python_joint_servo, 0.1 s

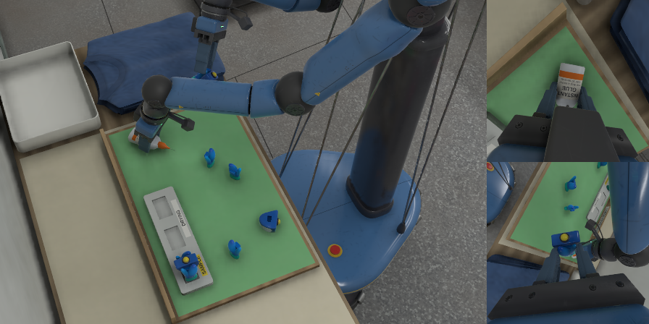R joints 1 -16 140 26 -97 52, 393 -124 199, 42 43 -80, 56 58 60, 33. L joints -31 28 61 4 -76 -18, 566 -90 31, 16 -18 -97, -74 -67 0, 41. Torso joints 725. Base. Camera 731 958 1403, -22 -53 -82, -92 39 -1
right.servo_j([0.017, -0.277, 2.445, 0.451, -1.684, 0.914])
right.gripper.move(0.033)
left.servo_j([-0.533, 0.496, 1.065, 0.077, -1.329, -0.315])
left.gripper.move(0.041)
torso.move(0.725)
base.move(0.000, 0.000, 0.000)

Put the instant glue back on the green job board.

right.servo_j([0.018, -0.276, 2.444, 0.452, -1.685, 0.914])
right.gripper.move(0.000)
left.servo_j([-0.531, 0.493, 1.063, 0.077, -1.323, -0.313])
left.gripper.move(0.058)
